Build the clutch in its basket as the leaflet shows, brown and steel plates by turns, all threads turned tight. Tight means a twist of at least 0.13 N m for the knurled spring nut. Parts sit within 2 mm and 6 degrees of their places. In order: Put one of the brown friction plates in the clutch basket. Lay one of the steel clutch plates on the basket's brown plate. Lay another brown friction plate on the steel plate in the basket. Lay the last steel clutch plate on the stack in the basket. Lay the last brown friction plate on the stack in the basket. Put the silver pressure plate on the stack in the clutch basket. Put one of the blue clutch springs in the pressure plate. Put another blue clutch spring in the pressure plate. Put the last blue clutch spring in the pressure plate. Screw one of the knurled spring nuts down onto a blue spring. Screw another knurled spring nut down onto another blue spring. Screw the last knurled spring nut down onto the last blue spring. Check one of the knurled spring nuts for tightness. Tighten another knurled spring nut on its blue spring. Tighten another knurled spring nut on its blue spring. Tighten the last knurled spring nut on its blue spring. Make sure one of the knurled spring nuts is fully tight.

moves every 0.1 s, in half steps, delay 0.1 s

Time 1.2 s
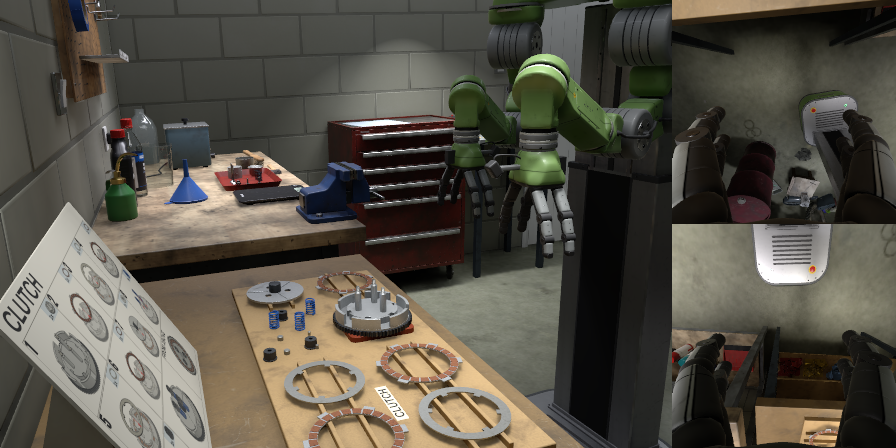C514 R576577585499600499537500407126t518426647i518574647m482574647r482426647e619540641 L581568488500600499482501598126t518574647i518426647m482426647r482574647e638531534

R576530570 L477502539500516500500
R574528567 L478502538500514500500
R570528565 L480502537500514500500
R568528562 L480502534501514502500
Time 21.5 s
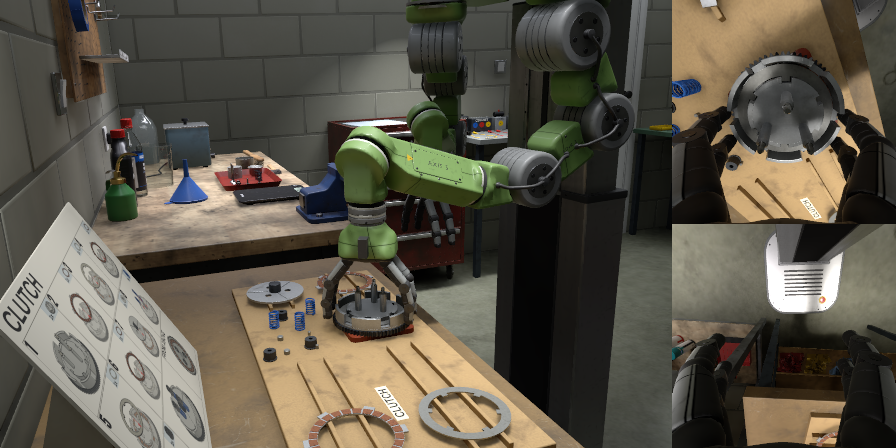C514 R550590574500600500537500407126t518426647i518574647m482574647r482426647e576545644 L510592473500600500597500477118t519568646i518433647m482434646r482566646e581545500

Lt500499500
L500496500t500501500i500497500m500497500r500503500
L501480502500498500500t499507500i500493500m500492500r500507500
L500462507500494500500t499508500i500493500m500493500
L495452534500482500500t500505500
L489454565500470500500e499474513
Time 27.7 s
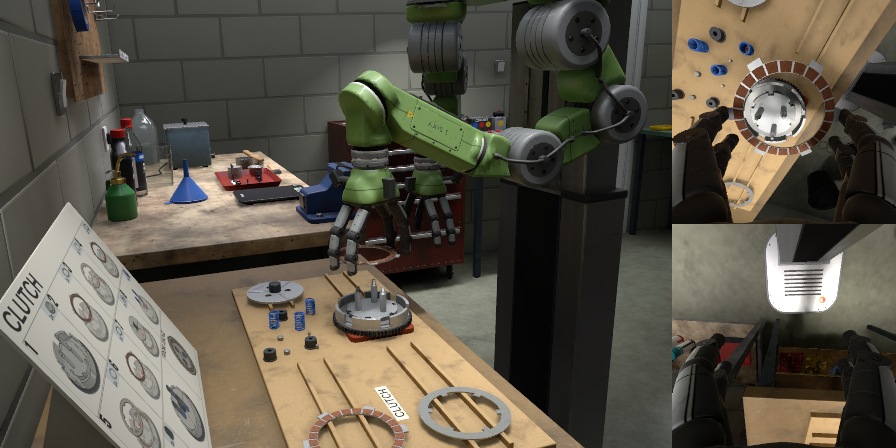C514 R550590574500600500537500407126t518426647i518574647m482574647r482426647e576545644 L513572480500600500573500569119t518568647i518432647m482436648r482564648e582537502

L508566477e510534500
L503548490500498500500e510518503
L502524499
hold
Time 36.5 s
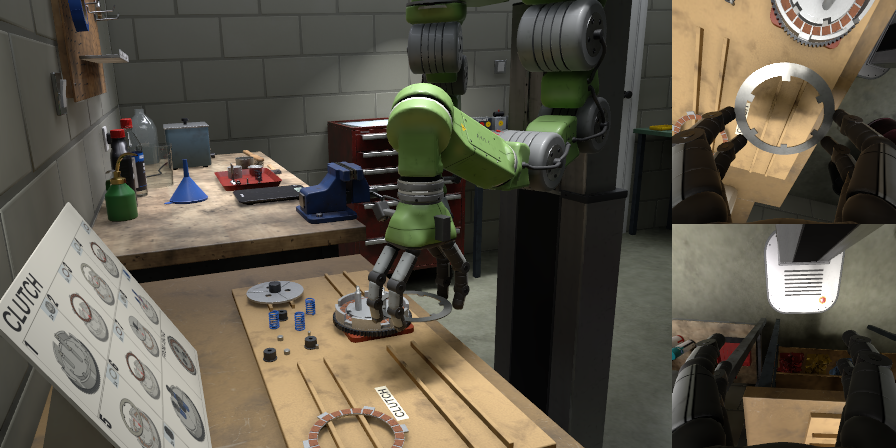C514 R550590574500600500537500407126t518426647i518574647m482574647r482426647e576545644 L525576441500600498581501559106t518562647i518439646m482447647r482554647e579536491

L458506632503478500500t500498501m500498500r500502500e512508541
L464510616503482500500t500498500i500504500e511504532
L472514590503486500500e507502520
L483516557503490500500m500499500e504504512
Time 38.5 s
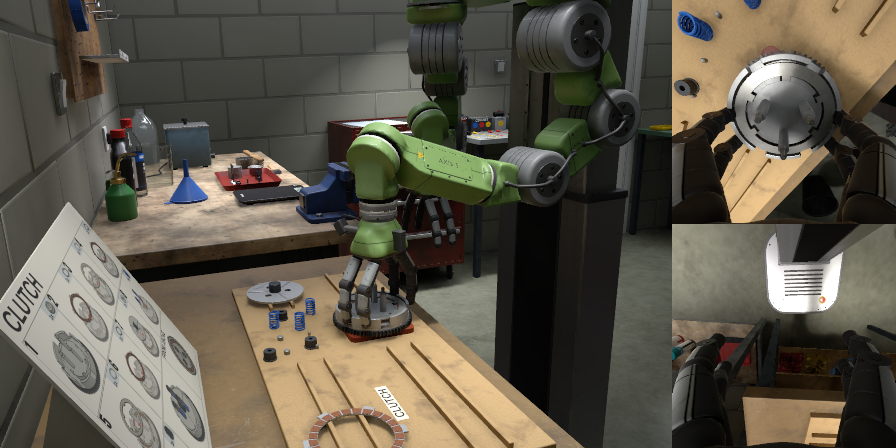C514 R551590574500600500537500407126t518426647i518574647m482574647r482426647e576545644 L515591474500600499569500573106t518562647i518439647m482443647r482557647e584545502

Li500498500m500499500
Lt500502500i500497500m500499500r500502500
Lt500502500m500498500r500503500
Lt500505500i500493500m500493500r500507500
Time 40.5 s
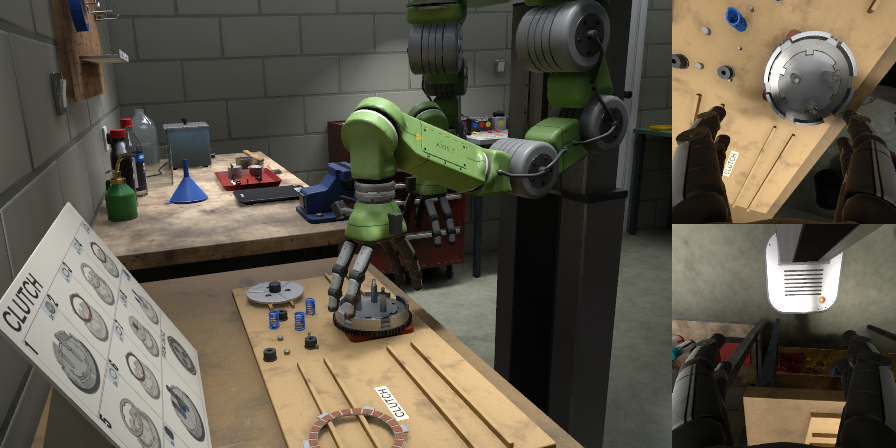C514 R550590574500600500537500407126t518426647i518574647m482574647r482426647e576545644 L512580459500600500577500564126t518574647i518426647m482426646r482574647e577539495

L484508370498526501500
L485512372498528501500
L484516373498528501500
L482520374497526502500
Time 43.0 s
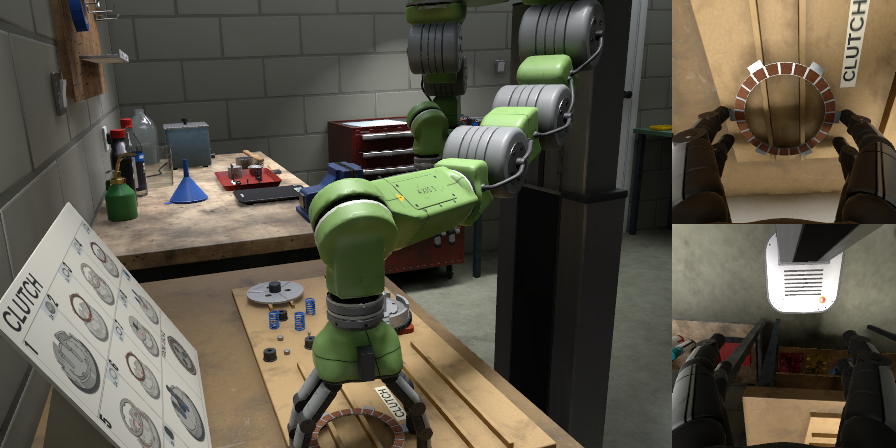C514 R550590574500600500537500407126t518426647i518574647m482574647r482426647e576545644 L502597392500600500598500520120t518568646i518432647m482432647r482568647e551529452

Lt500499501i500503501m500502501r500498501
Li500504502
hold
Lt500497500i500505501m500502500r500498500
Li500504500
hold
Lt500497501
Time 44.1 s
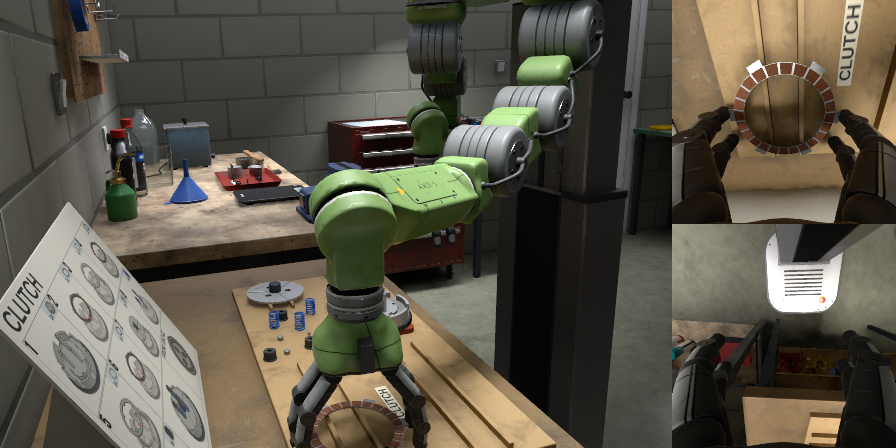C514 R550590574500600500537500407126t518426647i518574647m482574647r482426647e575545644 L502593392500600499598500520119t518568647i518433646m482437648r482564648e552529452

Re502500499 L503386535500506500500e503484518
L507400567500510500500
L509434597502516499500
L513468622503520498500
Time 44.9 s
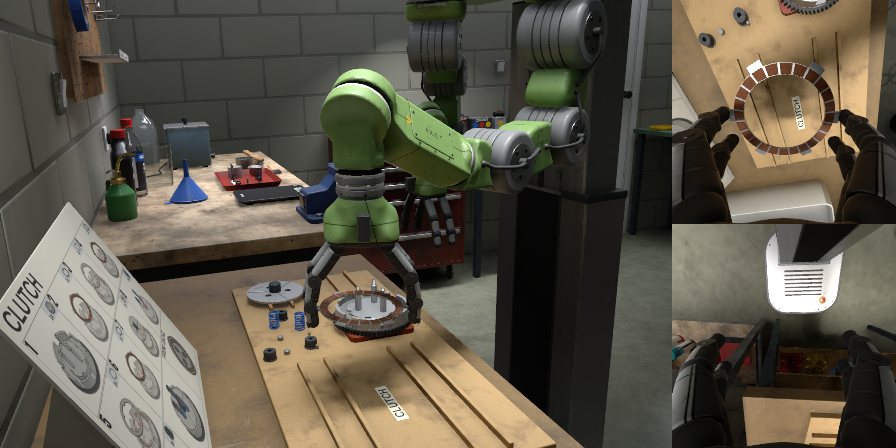C514 R550590574500600500537500407126t518426647i518574647m482574647r482426647e576545644 L506571428499600498600501501119t518568647i518433646m482437648r482564648e561533475

L513500637503522498500
L513502637503522498500
L514506634503520498500
L512528621502518499500
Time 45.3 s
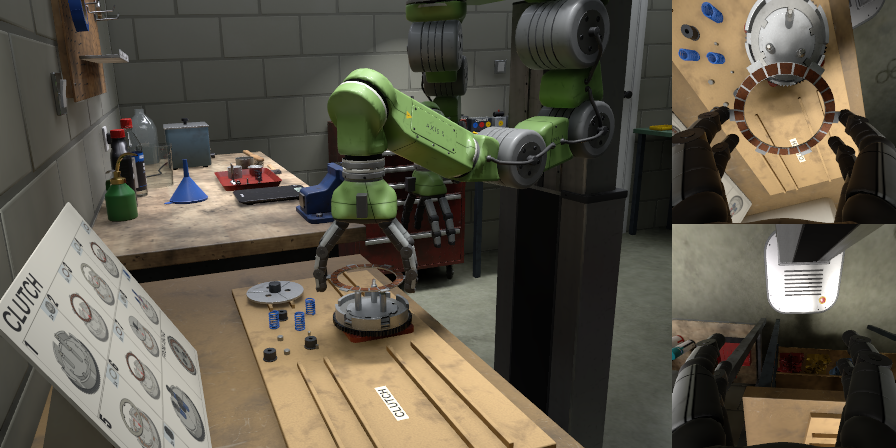C514 R550590574500600500537500407126t518426647i518574647m482574647r482426647e576545644 L509571455499600498599500485119t518568647i518433646m482437648r482564648e570534491

L511552599502516499500
L508566561
L503562525504504499500e515528511
L501546504e508518504
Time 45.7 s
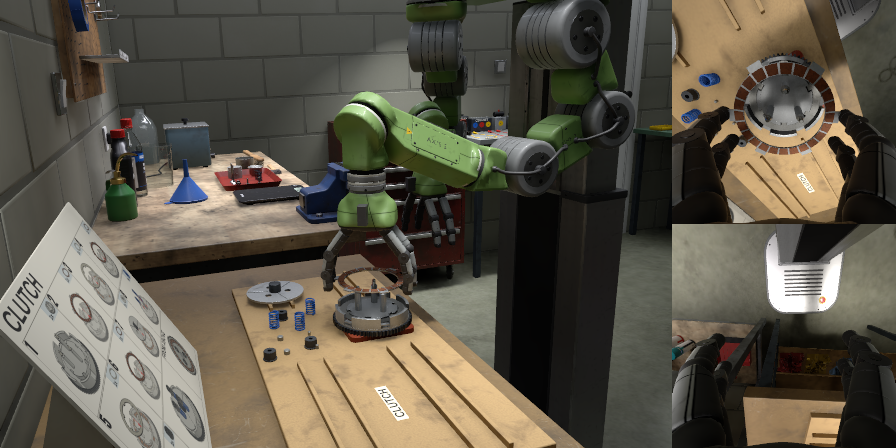C514 R550590574500600500537500407126t518426647i518574647m482574647r482426647e576545644 L510581473500600498597500477119t518568647i518433646m482437648r482564648e579540500

L502526499e504510502
L500510500e503504500
L501502502
hold
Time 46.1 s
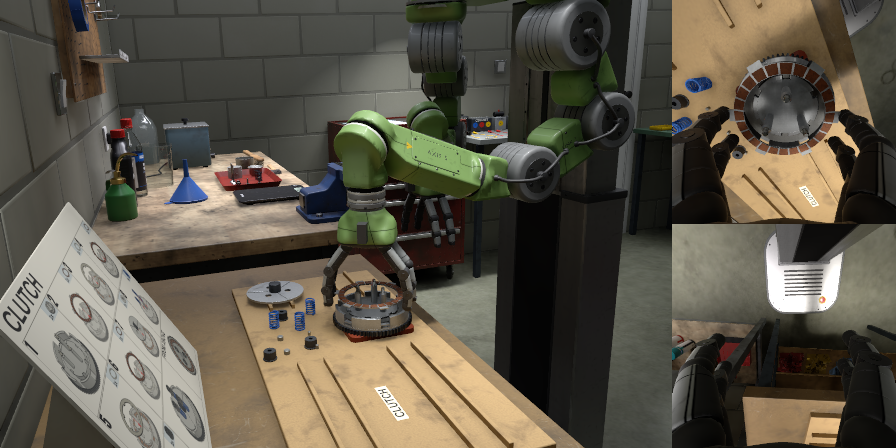C514 R550590574500600500537500407126t518426647i518574647m482574647r482426647e576545644 L510586473500600500597500477119t518568647i518433646m482437648r482564648e580542500

hold
L502508499
L503516498
L504520499
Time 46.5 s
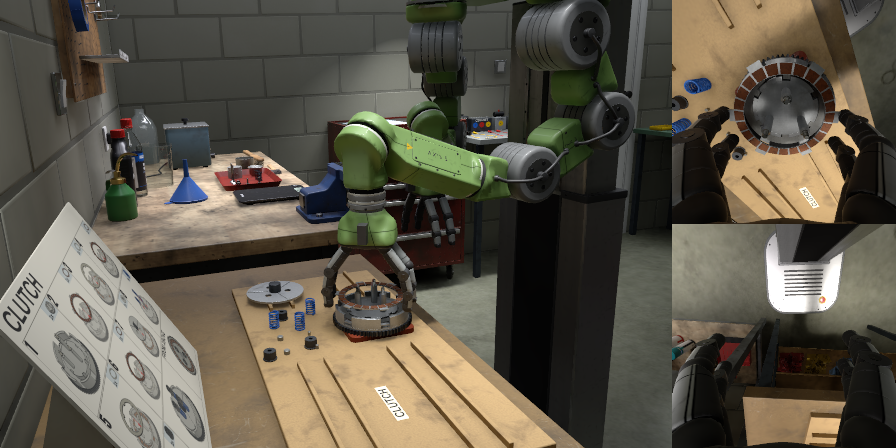C514 R550590574500600500537500407126t518426647i518574647m482574647r482426647e576545644 L510587473500600500597500476119t518568647i518433646m482437648r482564648e580542500

L503518500
L501518502
L500516500t500498500
Lt500499500i500501500
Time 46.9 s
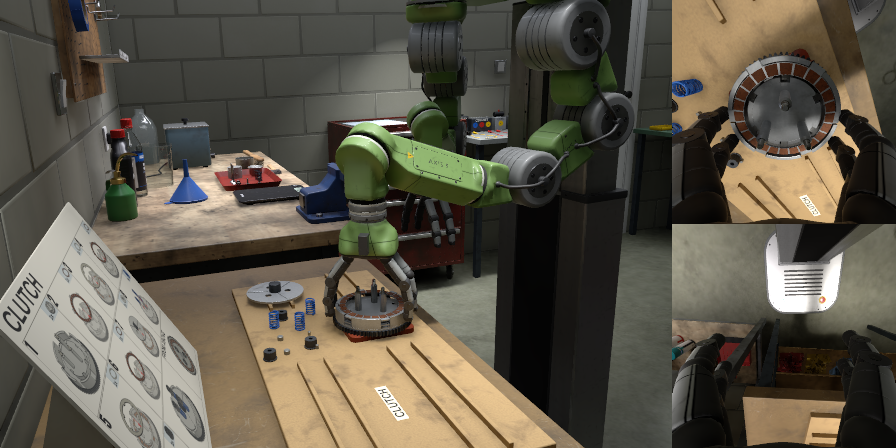C514 R550590574500600500537500407126t518426647i518574647m482574647r482426647e576545644 L511591473500600500597500477119t518568647i518433646m482437648r482564648e581544500

Lt500501500i500499500
Lt500501500i500498500m500498500r500502500
Lt500502500i500498500m500497500r500503500
Lt500503500i500498500m500496500r500504500
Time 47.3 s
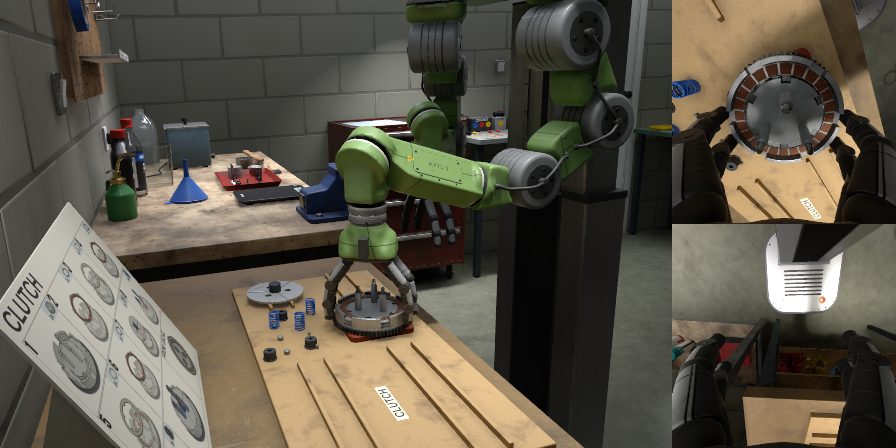C514 R550590574500600500537500407126t518426647i518574647m482574647r482426647e576545644 L511592473500600500597500477122t518569646i518431646m482436648r482565648e581545500

Lt500506500i500495500m500493500r500506500
L502500499t500504500m500494499r500506499
Lm500495499r500505499
hold
hold
Lm500499500
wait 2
L501476502t500494500i500506500m500505500r500495500
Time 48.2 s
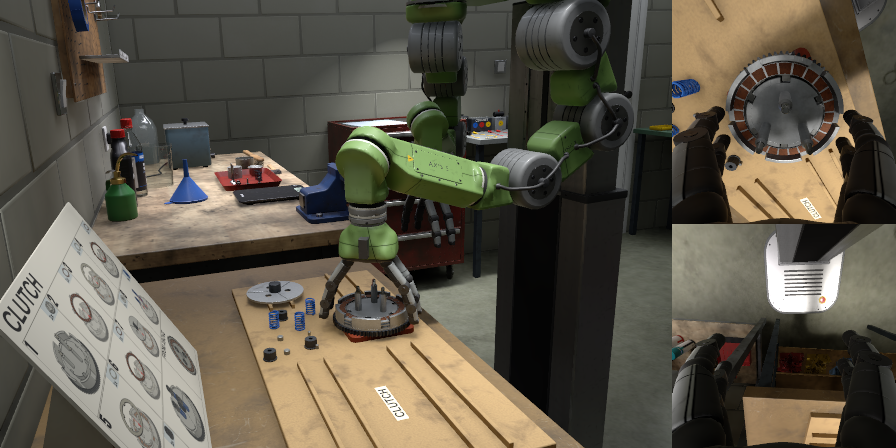C514 R550590574500600500537500407126t518426647i518574647m482574647r482426647e576545644 L511592473500600500597500477126t518575646i518426646m482426647r482573647e581545500

L498452504500496500500
L480428517500484500500t500495500i500506500
L460422534500470500500t500497500i500501500m500502500e463454497
L436438555500460500500t500498501i500504501m500503501r500497501e447462499
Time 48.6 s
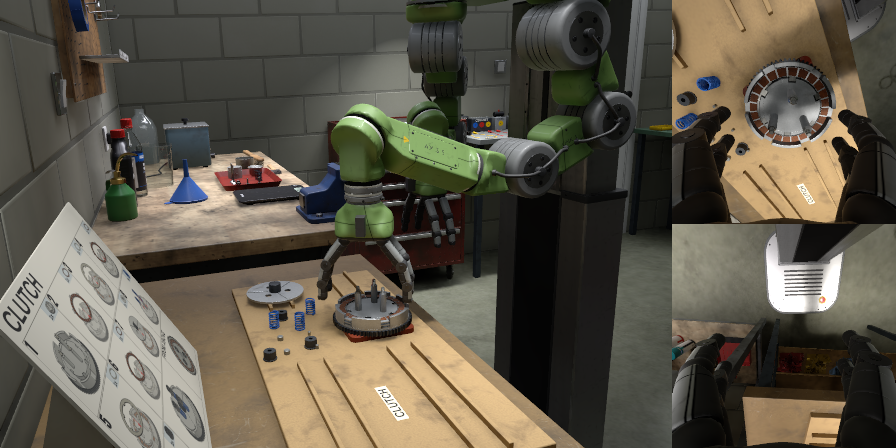C514 R550590574500600500537500407126t518426647i518574647m482574647r482426647e576545644 L508581475500600500599500484120t518568646i518432646m482431647r482568647e579540500

L420466566500456500500t500499500i500502500m500502500r500498500
L410494573500454500500t500499501i500504501m500503501r500497501
L408510575501452502500i500504501m500503501r500497501
L411526575501452502500t500499500i500502500m500501500r500499500
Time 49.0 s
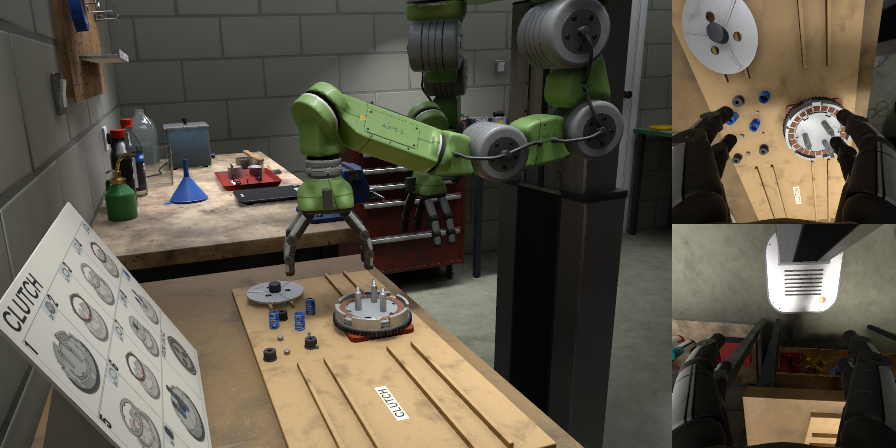C514 R550590574500600500537500407126t518426647i518574647m482574647r482426647e576545644 L492576489501600499599499515115t518567647i518435647m482434647r482566647e567533501

L414536573501454502500t500499500i500502500m500502500r500498500
L421550568500456503500t500499500i500501500
L432558560501460504500t500500499i500497499m500498499r500502499
L455554540501472504500m500498499
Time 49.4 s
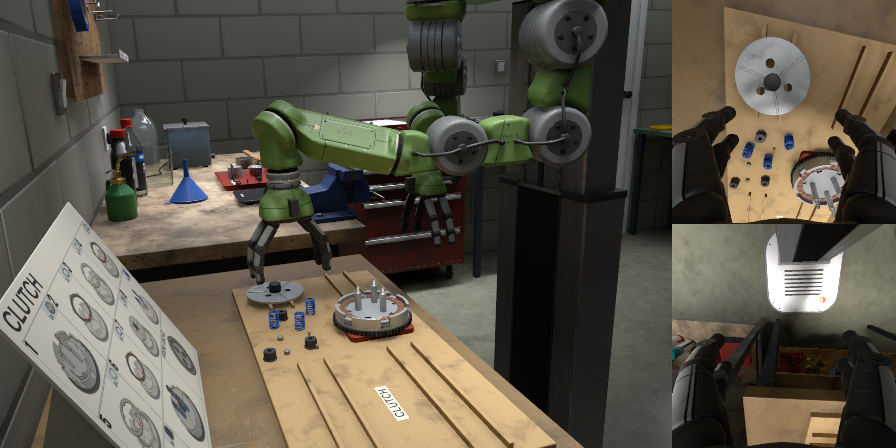C514 R550590574500600500537500407126t518426647i518574647m482574647r482426647e575545644 L475584503502600499589499546112t518566647i518438647m482436648r482564648e552530505

L477542519501484504500
L494524505i500498500
hold
hold
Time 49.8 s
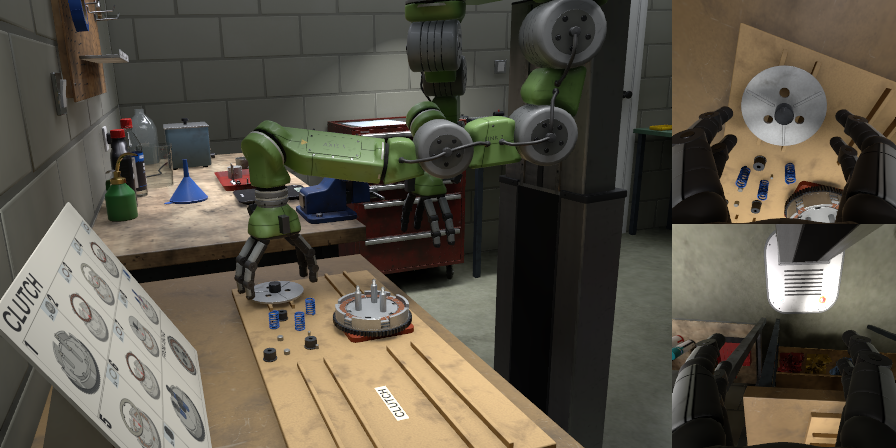C514 R550590574500600500537500407126t518426647i518574647m482574647r482426647e576545644 L469591508500600500584500555115t518566646i518434646m482434647r482566647e547532507

L503500498500500500500
hold
hold
hold
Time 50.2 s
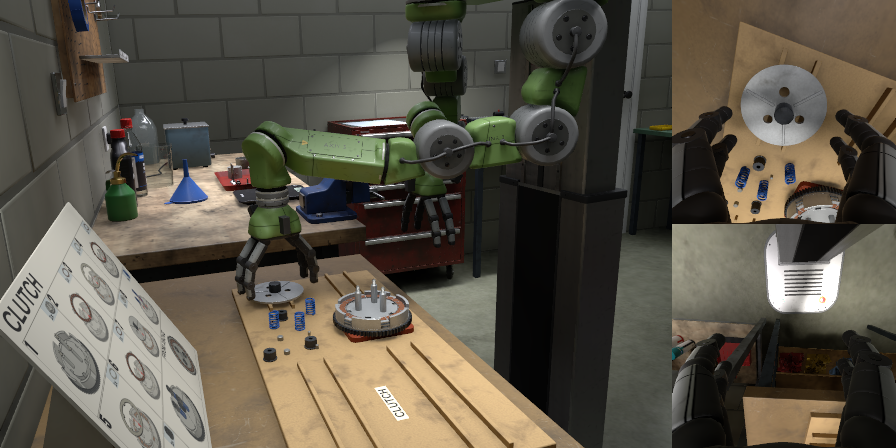C514 R550590574500600500537500407126t518426647i518574647m482574647r482426647e576545644 L470592508500600500584500555116t518566646i518434647m482434647r482566647e547532507

hold
hold
L503498498
hold
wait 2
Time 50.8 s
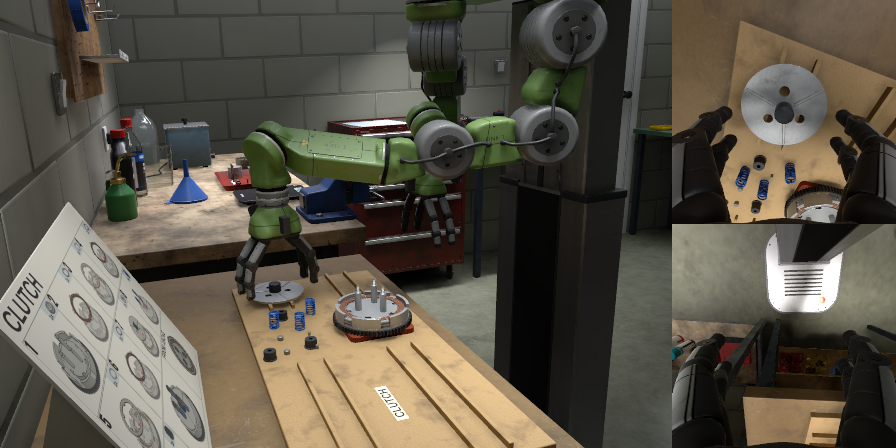C514 R550590574500600500537500407126t518426647i518574647m482574647r482426647e576545644 L470591507500600500584500555116t518566646i518434647m482434647r482566647e547532507

L503512498
L505524496
L505526496
L503518498
L503510500
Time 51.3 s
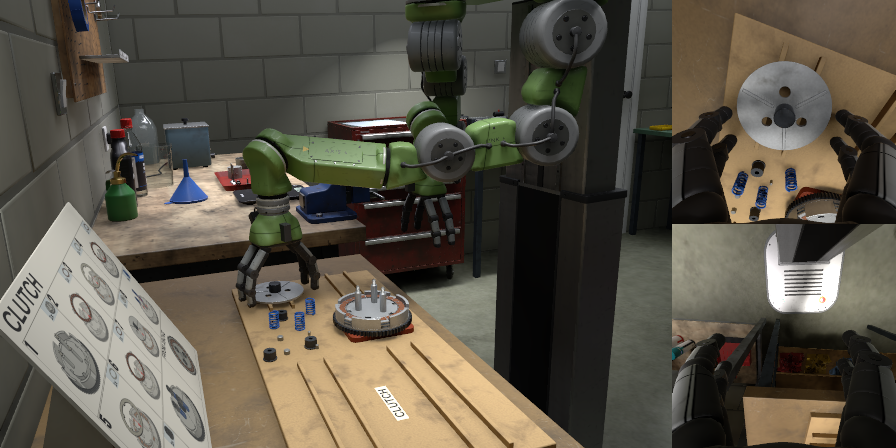C514 R550590574500600500537500407126t518426647i518574647m482574647r482426647e576545644 L470595507500600500584500555116t518566646i518434647m482434647r482566647e547533507

hold
hold
Lt500496500i500503500m500502500r500498500
Lt500494500i500505500m500505500r500495500
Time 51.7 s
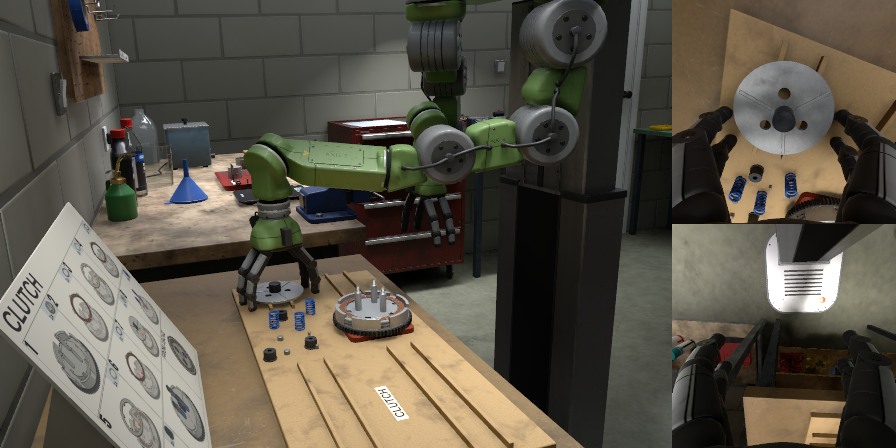C514 R550590574500600500537500407126t518426647i518574647m482574647r482426647e576545644 L470597507500600500584500555116t518566646i518434647m482434647r482566647e547534507

hold
Li500505500m500504500r500496500
Lt500503501i500499500m500504500r500496500
Lt500500501i500505501m500504501r500496501
Lt500497501i500508501m500506501r500494501
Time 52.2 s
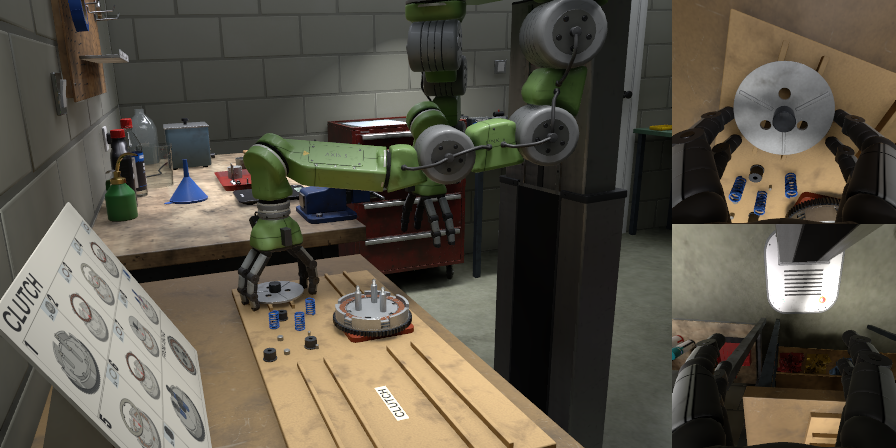C514 R550590574500600500537500407126t518426647i518574647m482574647r482426647e576545644 L470597507500600500584500555109t518562647i518438646m482441647r482559647e547534507

Lt500494501i500510501m500507501r500494501
Lr500495501
Lt500494501m500504500r500496500
hold
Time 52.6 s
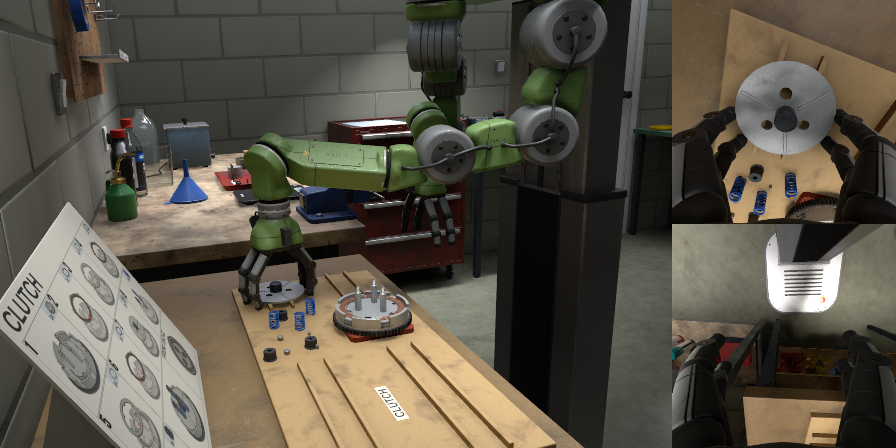C514 R550590574500600500537500407126t518426647i518574647m482574647r482426647e576545644 L470597507500600500584500555105t518562647i518441647m482448648r482553648e547534507

L502496499
L503478498500502500500
L507456492500508500500
L525432479501518502500t500495500i500506501m500499500r500501500
L544420462501528502500t500496500i500505501m500498500r500502500
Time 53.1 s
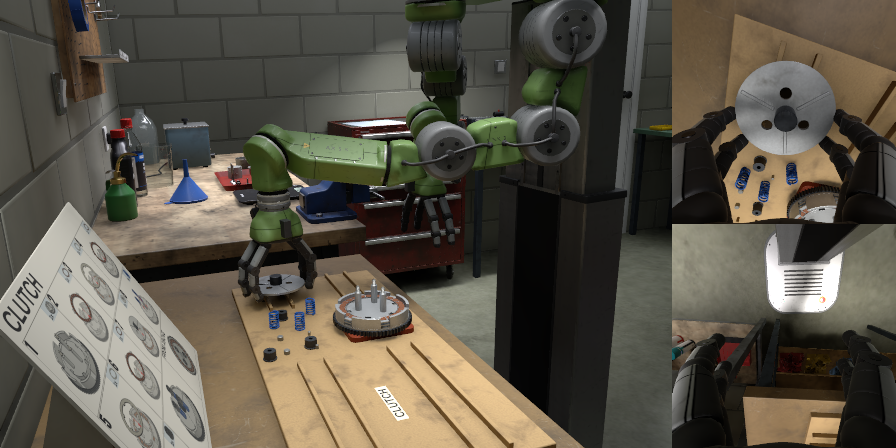C514 R550590574500600500537500407126t518426647i518574647m482574647r482426647e576545644 L471591506500600500586500552105t518561647i518441647m482449648r482552648e548533507

L562422449500534500500m500497500r500503500
L572432440499540498500t500497501i500504501m500497500r500504500
L580446434499542498500t500498500i500504500m500497499r500504499e557502480
L584460428500544497500e559512482
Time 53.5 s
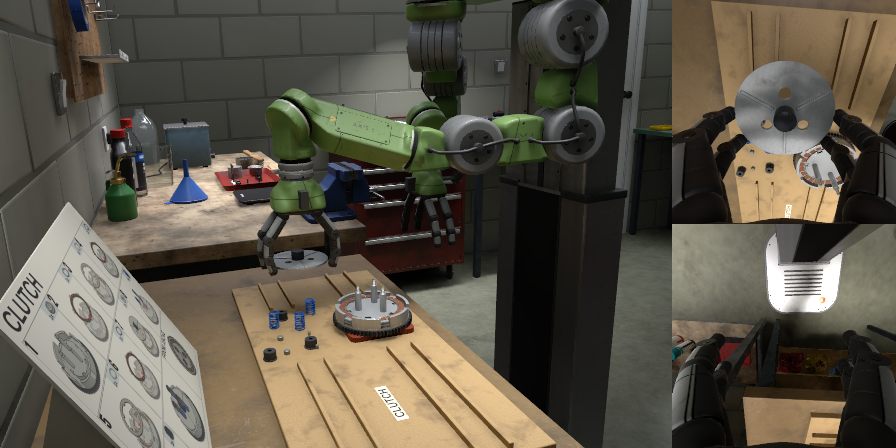C514 R550590574500600500537500407126t518426647i518574647m482574647r482426647e576545644 L483576495499600500596501528106t518561647i518440647m482446648r482555648e557530503

L588476428500544497500t500495501i500508501m500502500r500498500e558518485
Re500494503 L588486428500544497500t500494501r500496500e561518488
L588500428499544498500t500495501i500506501r500497501
L582512432499542498500m500501500r500499500
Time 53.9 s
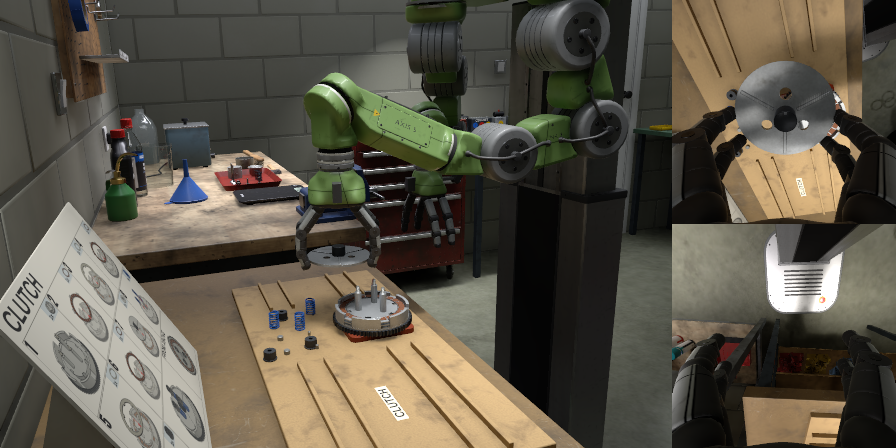C514 R550590574500600500537500407126t518426647i518574647m482574647r482426647e576545644 L501572480499600500600501498105t518561647i518440647m482447647r482554647e570533500

L558532455500532497500t500496501m500499500r500501500
L532542476500520497500
L511532492499510498500m500499500
L503512498i500505501
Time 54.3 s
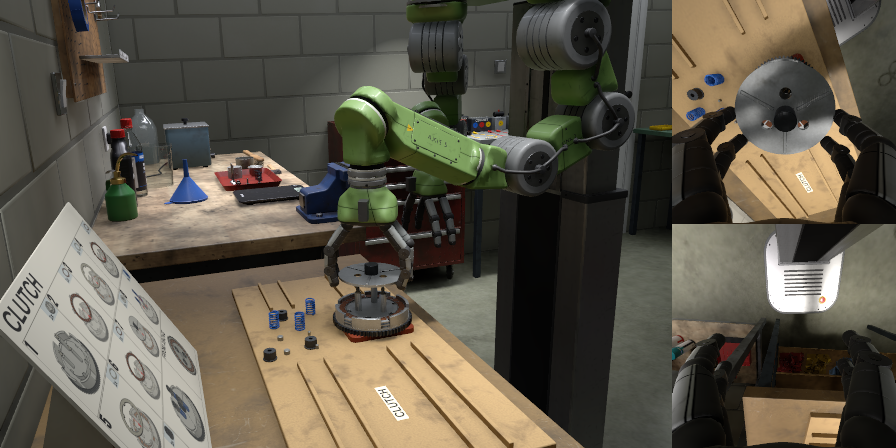C514 R550590574500600500537500407126t518426647i518574647m482574647r482426647e576544644 L511578472500600500597500478105t518561647i518440647m482446647r482554647e578539499

hold
hold
hold
Li500507501m500501500r500499500
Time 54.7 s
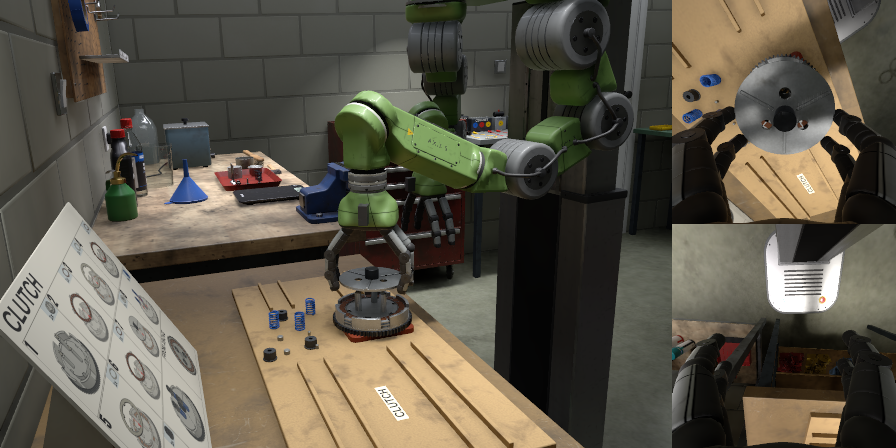C514 R550590574500600500537500407126t518426647i518574647m482574647r482426647e576544644 L511579472500600500597500477105t518561647i518440647m482446647r482554647e579541500

L500500500i500508501
hold
Li500507501
Li500506501m500499500r500501500
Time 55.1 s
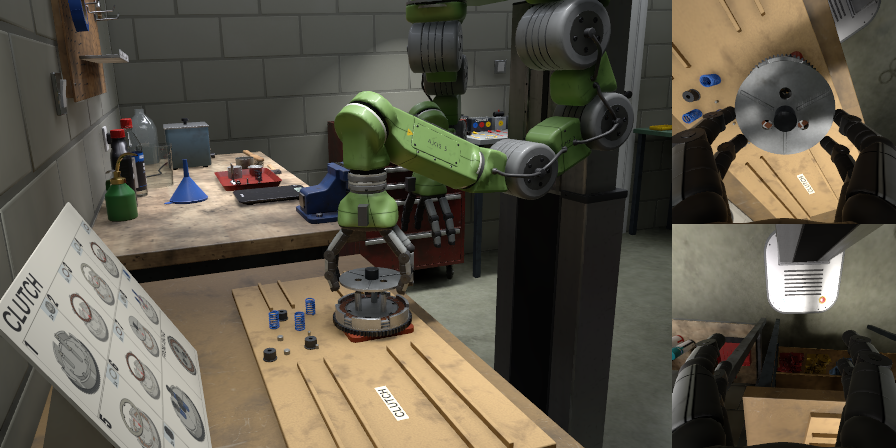C514 R550590574500600500537500407126t518426647i518574647m482574647r482426647e576544644 L511579472500600500597500477105t518561647i518440647m482447647r482553647e579541500

Lt500497500i500505501m500498500r500502500
Li500504501
L501506502
L500516500t500495501i500507501m500502500r500498500
L500524500500502500500i500509501m500503500r500497500e503506500
L500526500t500492501i500511501m500506500r500494500e504504502
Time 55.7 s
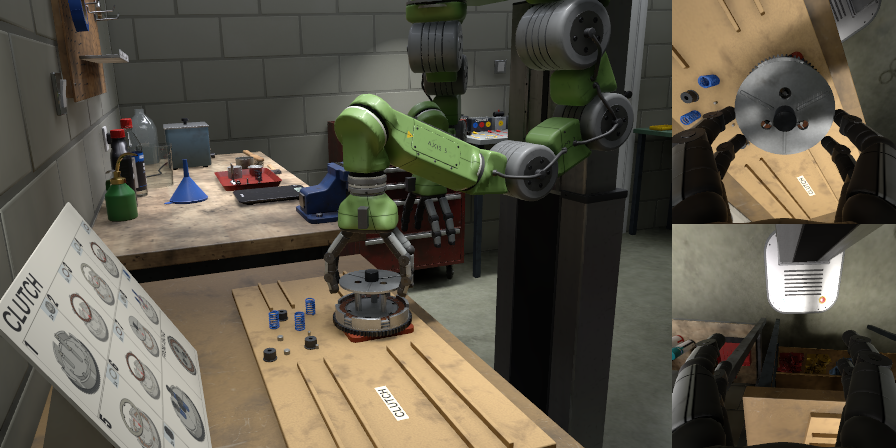C514 R550590574500600500537500407126t518426647i518574647m482574647r482426647e576544644 L511581472500600500597500477105t518561647i518440647m482446647r482555647e579542500

L501526502e504508502
L503526500t500493500i500509500m500501500r500499500e504512502
L503524500t500495501i500507501m500498500r500502500
L502524499m500496500r500503500
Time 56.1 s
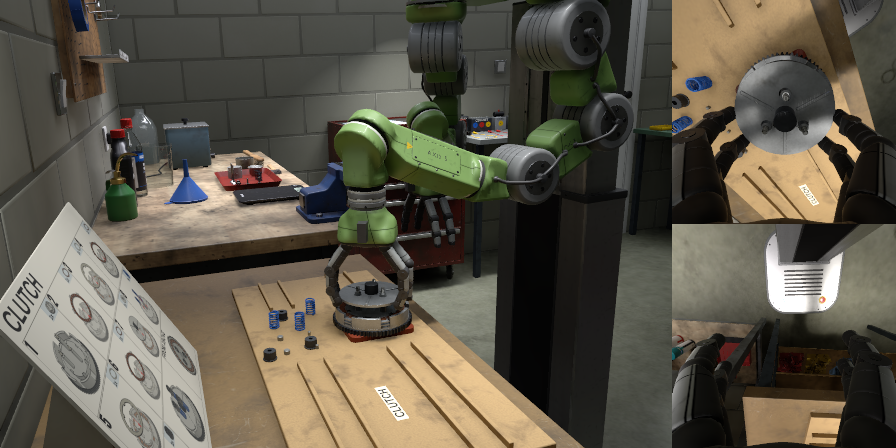C514 R550590574500600500537500407126t518426647i518574647m482574647r482426647e576544644 L510586472500600500597500476104t518560647i518440647m482451647r482550647e580543500

L500518500t500498501i500503501m500499500r500501500
Lt500499500i500501500m500502500r500498500
Lt500501500i500499500m500503500r500497501
Lt500502500i500499500m500502501r500497501
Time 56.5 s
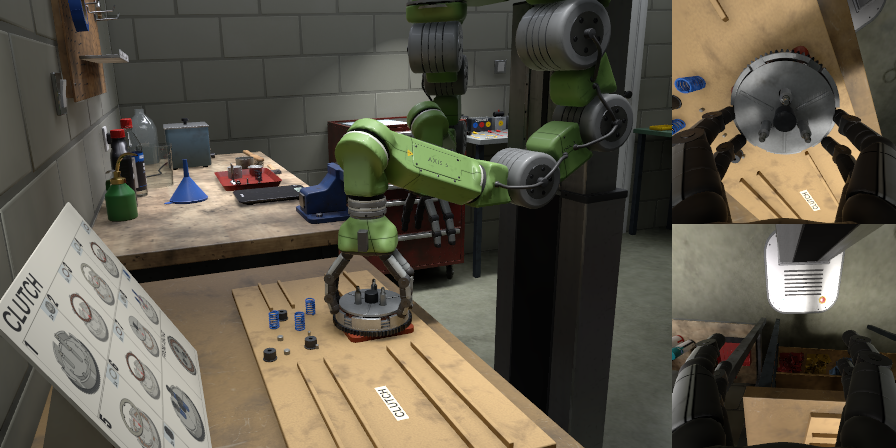C514 R550590574500600500537500407126t518426647i518574647m482574647r482426647e576544644 L510589472500600499597500476106t518561647i518439646m482446647r482555647e580545500

Lt500502500i500498500m500501501r500498501
Lt500503500i500497500m500500501r500499501
Lt500508499i500492500m500489500r500509500
Li500494500m500487499r500511500
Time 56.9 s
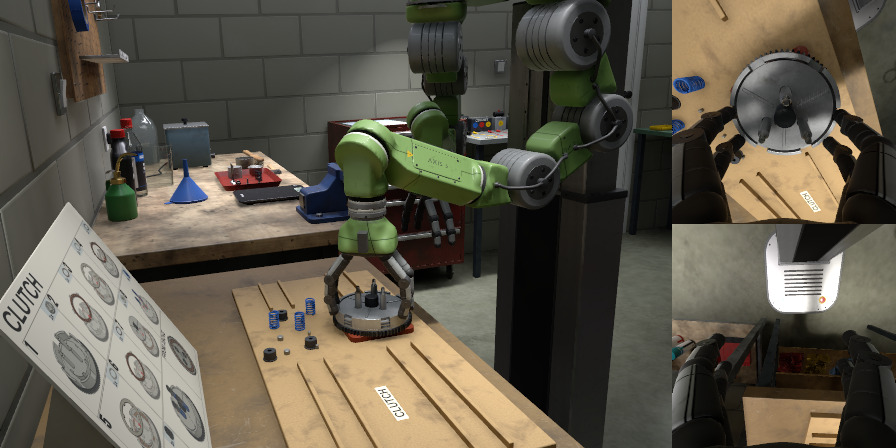C514 R550590574500600500537500407126t518426647i518574647m482574647r482426647e576544644 L510590472500600499597500476110t518563647i518437646m482444647r482557647e580545500

Lt500504499r500511499
Lt500498500i500501500m500496499r500504499
Lt500496501i500503501m500501500r500500499
Li500503500r500498500
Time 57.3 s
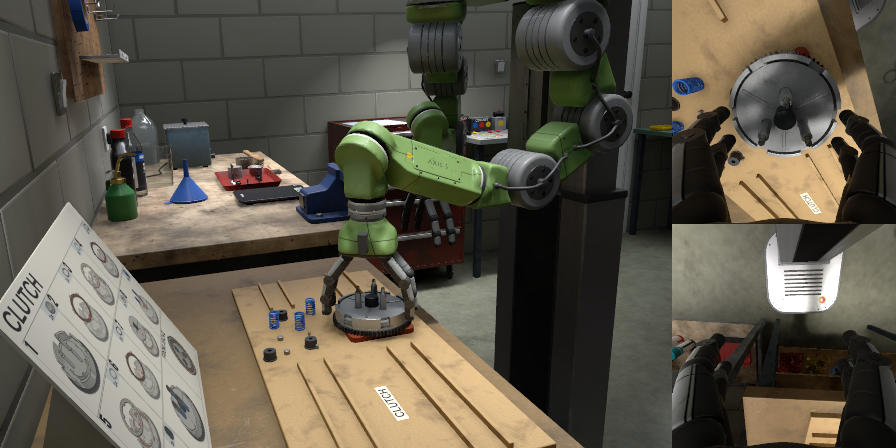C514 R550590574500600500537500407126t518426647i518574647m482574647r482426647e576544644 L510590472500600500597500476119t518568646i518432646m482433647r482567646e580545500

Lm500501500
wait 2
L500478500500504500500t500495500i500506500m500505500r500494500
L500452500500510500500t500490500i500511500m500511500r500488500
L494420502500530500500t500489500i500513500m500512500r500488500
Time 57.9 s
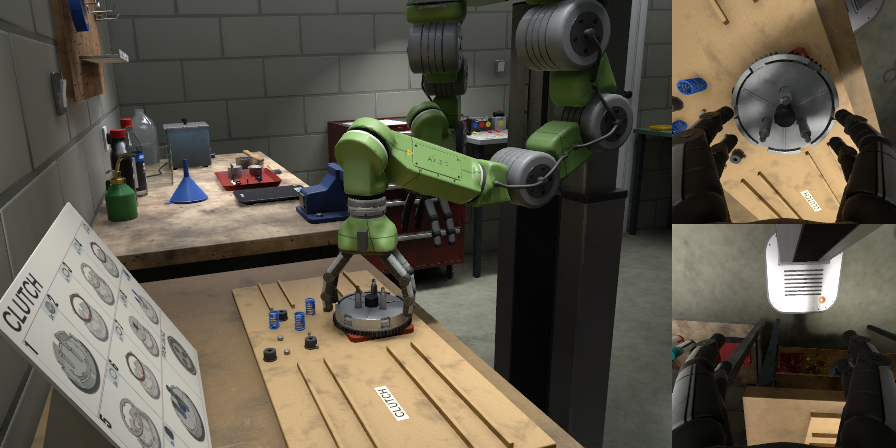C514 R550590574500600500537500407126t518426647i518574647m482574647r482426647e576544644 L510587472500600500597500474110t518564647i518437646m482437647r482563647e580545500

L486406508500552500500t500492500i500512500m500512500r500488500
L467426516500570500500t500494500i500513500m500512500r500488500
L452462525502582499500t500495500i500513500m500512500r500488500
L442486533500588497500t500494500i500512500m500512500r500488500
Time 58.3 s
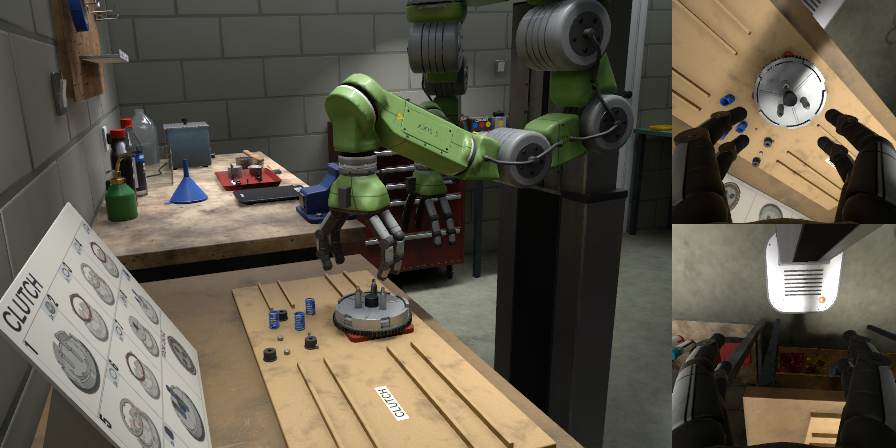C514 R550590574500600500537500407126t518426647i518574647m482574647r482426647e576544644 L506572475500600500579500439084t518553647i518453646m482452647r482548646e575536499

L440496537500588500500t500493500i500512500m500512500r500488500e451494501
L441500538501588502500t500491500i500512500m500512500r500488500e456490505
L444500539501588502500t500491500i500512500m500512500r500488500e459484505
L447498539500588503500t500491500i500511500m500512500r500488500e462482508
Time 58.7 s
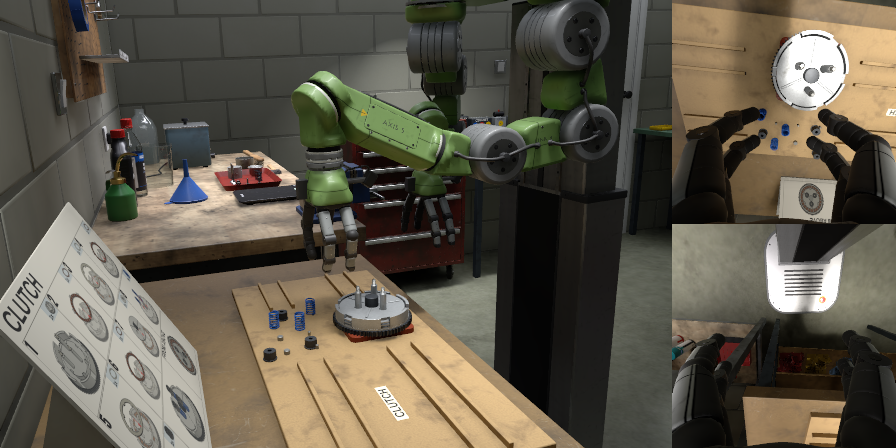C514 R550590574500600500537500407126t518426647i518574647m482574647r482426647e576544644 L493571482501600500528500404061t518544647i518467646m482465647r482534647e565533499

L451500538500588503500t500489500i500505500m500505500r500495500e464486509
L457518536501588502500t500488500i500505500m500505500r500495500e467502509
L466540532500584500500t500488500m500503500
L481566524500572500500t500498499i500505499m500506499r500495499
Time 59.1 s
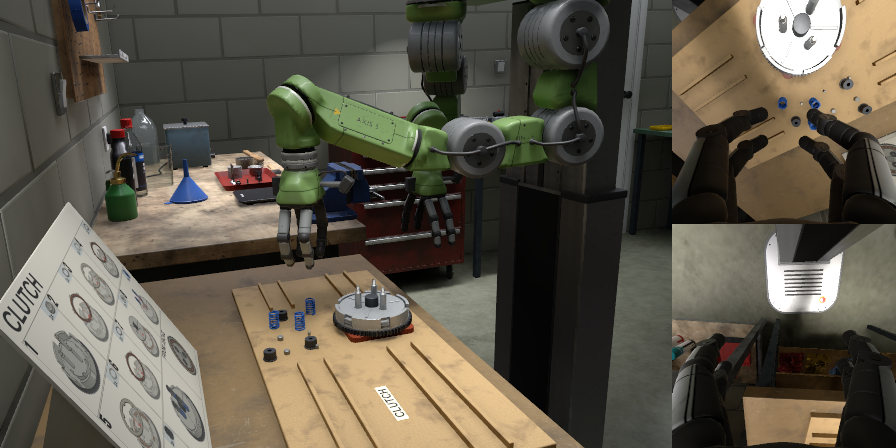C514 R550590574500600500537500407126t518426647i518574647m482574647r482426647e576544644 L483574490501600500466501406040t518531647i518475646m482474647r482526647e557531500

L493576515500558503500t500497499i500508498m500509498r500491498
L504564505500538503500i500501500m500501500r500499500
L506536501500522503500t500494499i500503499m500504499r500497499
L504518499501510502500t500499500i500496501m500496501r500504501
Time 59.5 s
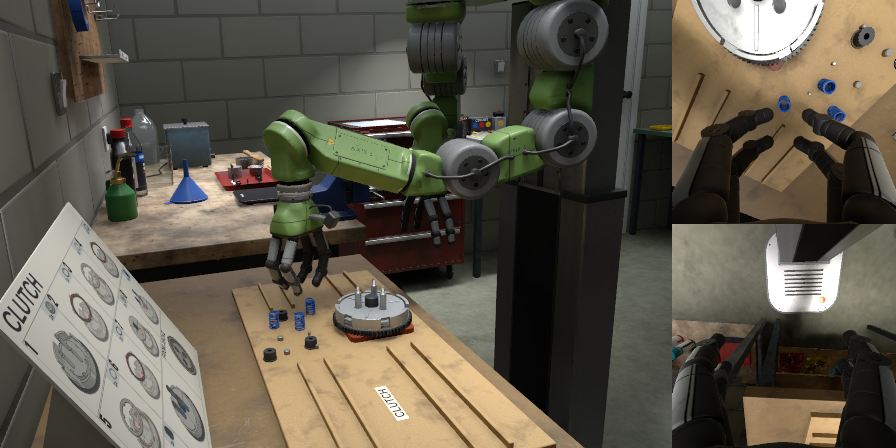C514 R550590574500600500537500407126t518426647i518574647m482574647r482426647e576544644 L481587493500600500435500424031t518527646i518480646m482480646r482520646e556540502

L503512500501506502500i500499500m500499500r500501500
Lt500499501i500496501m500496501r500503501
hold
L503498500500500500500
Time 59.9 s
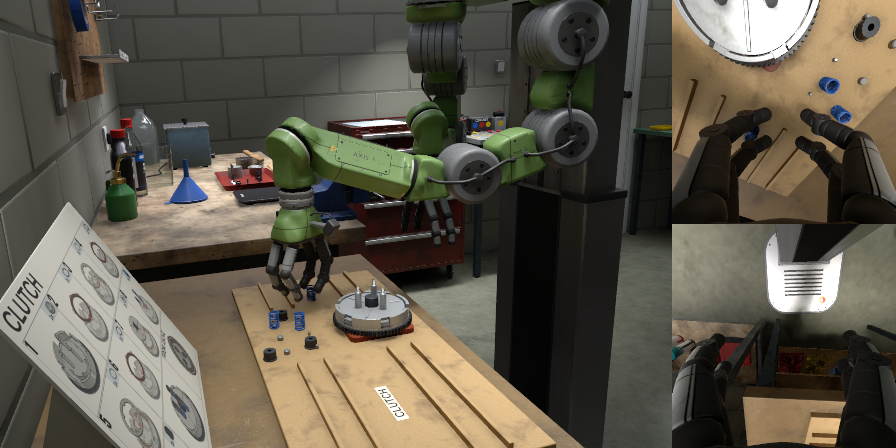C514 R550590574500600500537500407126t518426647i518574647m482574647r482426647e576544644 L481589493500600500432500427031t518525646i518478646m482477646r482522646e557542502

hold
hold
L503486515500512500500
L506474535500528500500
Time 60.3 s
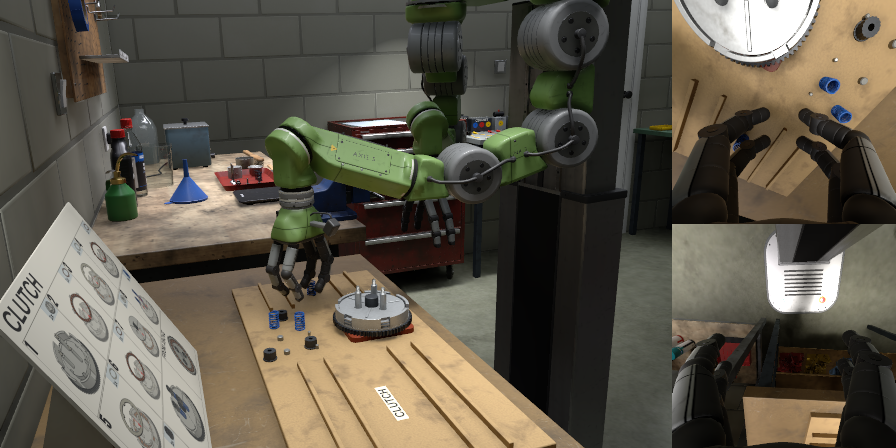C514 R550590574500600500537500407126t518426647i518574647m482574647r482426647e576544644 L482589493500600500431500427031t518523647i518476646m482476647r482523646e557542502

L508482568500552500500
L513498589500568500500
L512514581500562500500
L509518553500542500500
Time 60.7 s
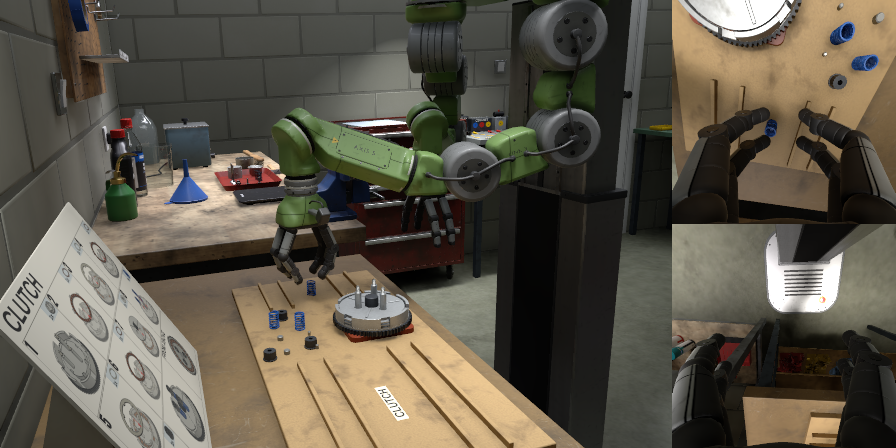C514 R550590574500600500537500407126t518426647i518574647m482574647r482426647e576544644 L483586508500600500409500458031t518523647i518476646m482476647r482523646e558542506

L503514525502520499500
L503506508
hold
hold
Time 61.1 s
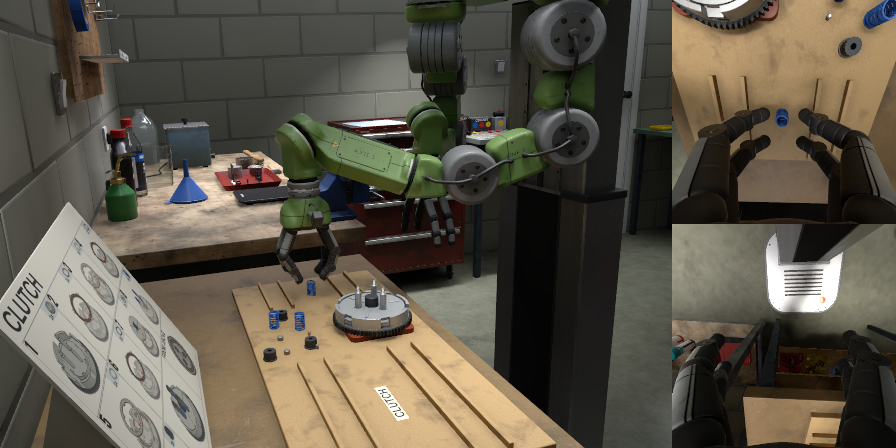C514 R550590574500600500537500407126t518426647i518574647m482574647r482426647e576544644 L484589513500600500404500471031t518523647i518476646m482476647r482523646e559544509

L502488506
L501480514
L500492517
L499512513
